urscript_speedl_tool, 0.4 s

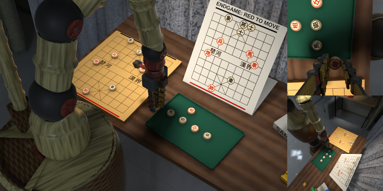R 3 1356 1163, 1 100 0, -61 1 -79, 27. Base. Camera 1449, -2 75 67, 100 3 0

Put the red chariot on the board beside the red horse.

speedl(in_tool([-0.111, -0.099, -0.035, -0.01, 0.00, -1.48]), a=5)
rq_move(254)
set_base([0.000, 0.000, 0.000])
